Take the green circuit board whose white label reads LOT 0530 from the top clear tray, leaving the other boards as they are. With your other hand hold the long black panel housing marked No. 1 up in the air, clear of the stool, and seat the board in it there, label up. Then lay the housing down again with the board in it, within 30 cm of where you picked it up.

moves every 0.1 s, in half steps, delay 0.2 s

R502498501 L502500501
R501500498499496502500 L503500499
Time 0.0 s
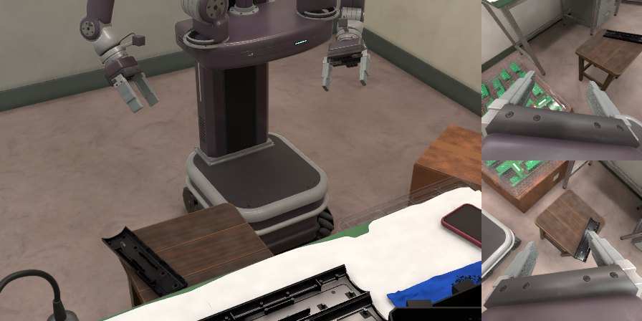C533 R436705625553574458474467409094e431600668 L564706652484550415412533535094e571609706

R501502491498492503500 L507502497500498500500
R502506482495484507500 L510508492502494501500
R502510475493476510500 L512512489502494501500
R501512470491472513500 L516514487504492501500
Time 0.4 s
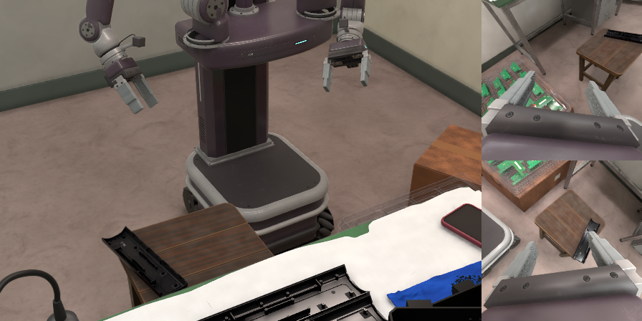C533 R437706623554574461481465408094e431602666 L565707651486550415412533534094e571610705

R503514468488470514500 L520516485504490501500
R502514465488470514500 L525520481504488501500
R502514465490468515500 L528526480506486502500
R502514465490468515500 L529526479506484502500
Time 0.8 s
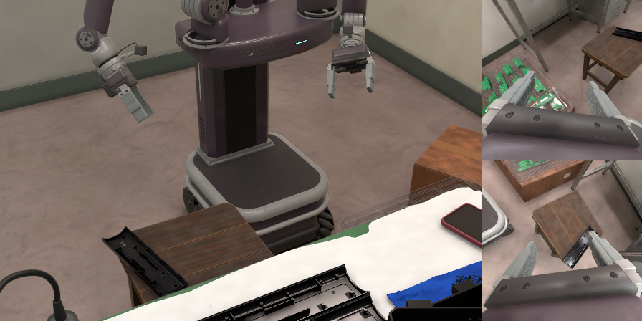C533 R437709617555577466503458409094e431604661 L568710648491552415410531529094e572611703

R503514468491468513500 L529526476507484500500
R501516470489468512500 L529528476507484500500
R500516468488468514500 L529530479506484502500
R501514467490468515500 L529530479504484501500
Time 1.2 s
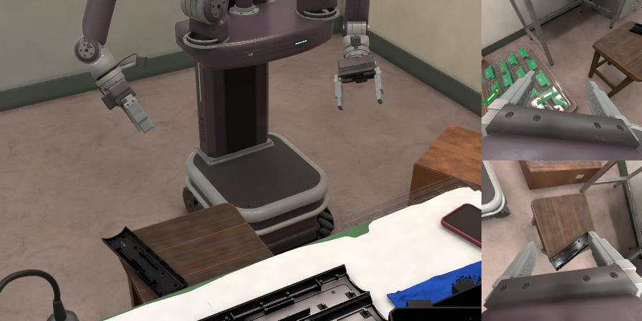C533 R437713609554580475530454417094e432608654 L575716642500556417407529520094e572615698

R503514468490468515500 L529530479507484500500
R501516470488468514500 L529530479507482500500
R499516470488470514500 L528528480506482502500
R499516470490470515500 L526530479506484502500
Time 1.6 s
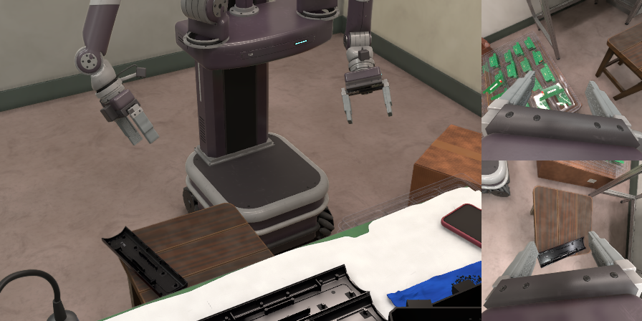C533 R437717601551584482554452431094e433613647 L581723637509560421404527510094e572620693

R501516470491468513500 L526530479506484499500
R501518470489468512500 L527530482506484499500
R499518470488468514500 L527530482507484500500
R499516470490468515500 L525532481506484502500
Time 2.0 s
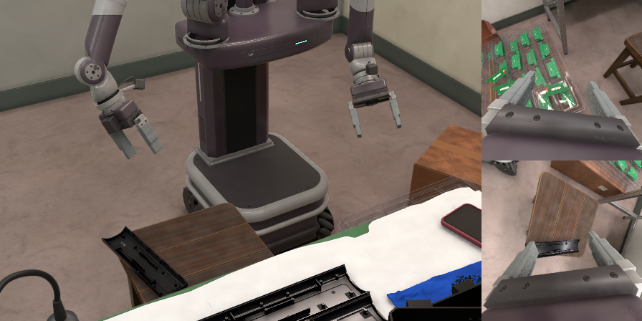C533 R437721594547588487574454450094e435618641 L587731632518564425404526499094e572626687

R499516470490468515500 L525532481506484502500
R500518471490468515500 L525532481506484502500
R499518473488468514500 L524532482507484500500
R499518473488470514500 L525532485507484500500
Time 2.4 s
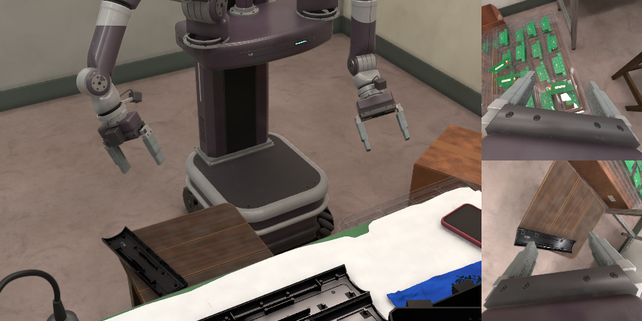C533 R437726587540591491588459475094e437623636 L593738627526568431404525489094e572631683

R498518472490470515500 L523534484504484501500
R499518470490468515500 L523534484504484501500
R500518471488468514500 L523534484507484500500
R499518473489468512500 L523534484507484500500
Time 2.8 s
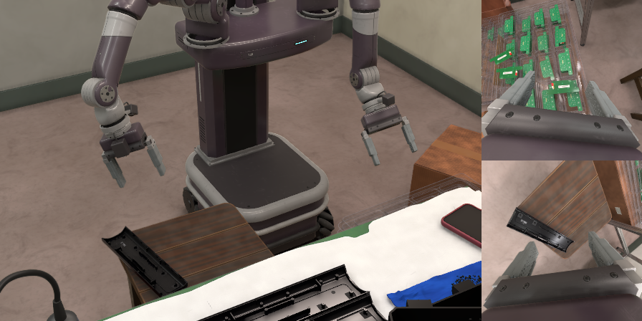C533 R436731579531595493595469504094e440629631 L599747622534572439406525477094e573640677

R496516473490468515500 L522534486506484502500
R499518473490468515500 L522534486506486502500
R499518473488468514500 L522534486504486501500
R499518473488470514500 L518532488504486501500
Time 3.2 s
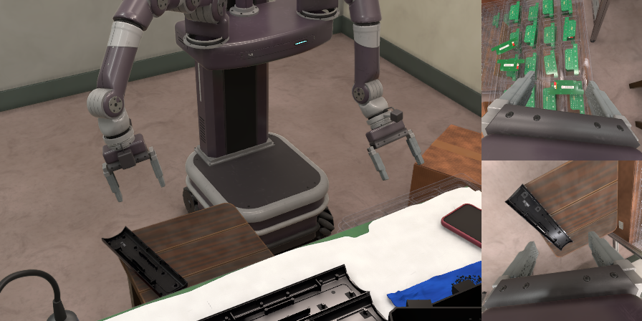C533 R436735574524597492594479526094e442633628 L603754619539575447409526468094e573646674

R499520473490468515500 L517528490504486501500
R499518473491470513500 L514522493504488501500
R500518476489472512500 L512518493503492499500
R498514482490476510500 L509514494503494499500
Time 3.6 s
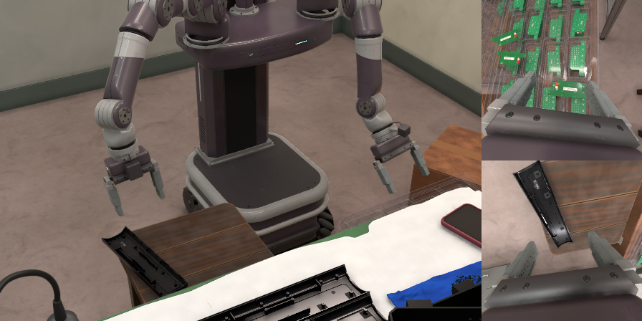C533 R435740567515598490585492553094e445640624 L607762615544577455413526459094e573655670

R499508487494484508500 L505510496
R500504493497492505500 L503504499500498500500
hold
R501496503
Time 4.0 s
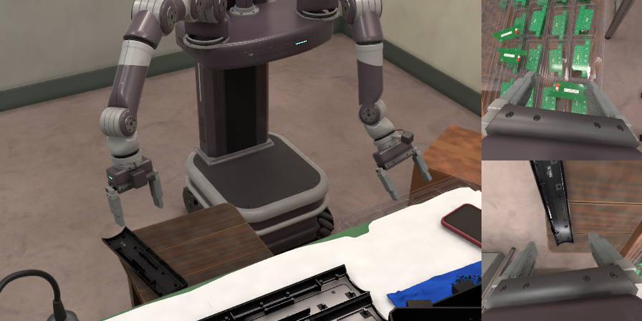C533 R435743563511599487577499563094e446643623 L609765614546578457414527457094e573658669

hold
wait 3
R501496503 L501498503
hold
R501496503
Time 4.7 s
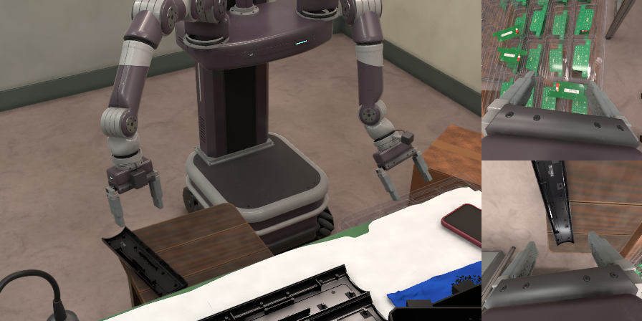C533 R435743563511598487577500564094e446643623 L609765614546578457414527457094e573658668

R501496503 L501498503
hold
R501498503
R501508503e499512497 L501508503e501510498
R502522501e499526497 L502522501e499526497
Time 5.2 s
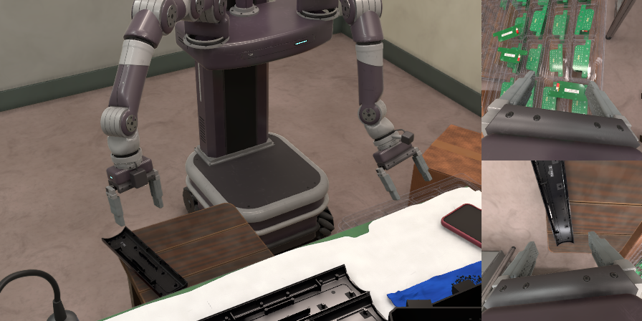C533 R435743563511598487577500564094e446642623 L609765614546578457414527457094e573658669

R500536500e499540497 L500538500e498540499
R500538500e499542497 L500540500e500544500
R501530503e498536499 L499532502e500534500
R501530503e500536500 L501530503e500534500
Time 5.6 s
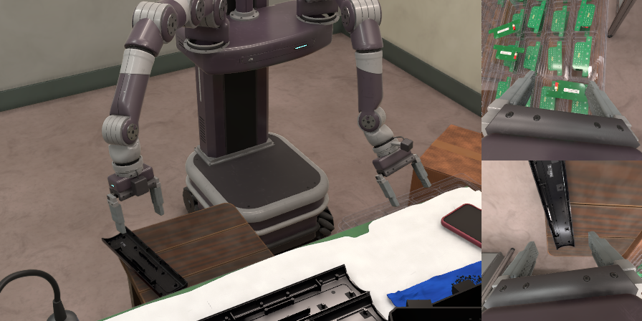C533 R435749563511598487577500564094e446647623 L609771614546578457414527457094e574663668

R501532503e500538500 L501534503e500536500
R502534501e500538500 L502534501e501538498
R502530501e500536500 L501532503e500534500
R501532503e500538500 L499532502e500536500
